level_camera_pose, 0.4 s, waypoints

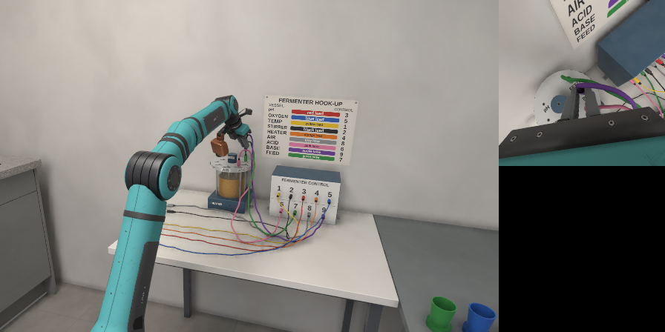R -6 337 1403, 37 81 47, 75 4 -66, 12. Camera 652, 1 30 95, 100 -4 0
R499584601537581547575504434012

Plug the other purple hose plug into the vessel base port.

R499596604539578548577500436000
